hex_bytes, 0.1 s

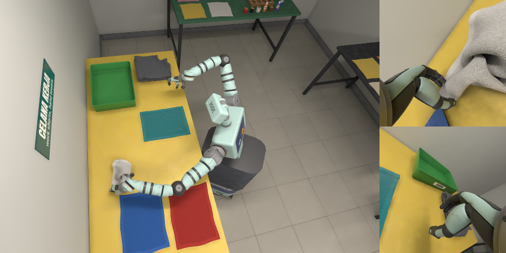R -7 1341 1114, -8 100 4, -90 -9 42, 46, tips 13 10 104, 18 69 105, 3 69 105. L -333 1518 363, -1 100 0, 100 1 1, 40, tips 12 -13 105, 18 -66 106, 3 -66 105. Base. Camera 1532, 8 87 49, 100 -9 0

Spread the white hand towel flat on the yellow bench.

8008008008008008006EB80080080080080080080080080080080080080080080099D8007EE7FA7FF8107FA800817801800800800
